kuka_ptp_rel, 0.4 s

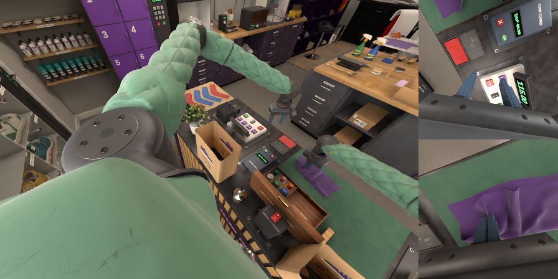R joints 72 8 -104 67 -102 69 70, 832 110 903, 0 -2 -100, -11 -99 2, 3. L joints 95 53 -119 96 90 -64 -82, 794 379 1072, 0 0 -100, -82 57 0, 51. Torso joints 942. Base. Head 55 50. Camera 113 69 1696, 36 52 -77, 82 -57 -1

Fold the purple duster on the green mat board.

R: PTP_REL {A1 -0.08, A2 -0.83, A3 0.07, A4 -0.89, A5 0.08, A6 0.17, A7 -0.06}
R: GRIP(18.7)
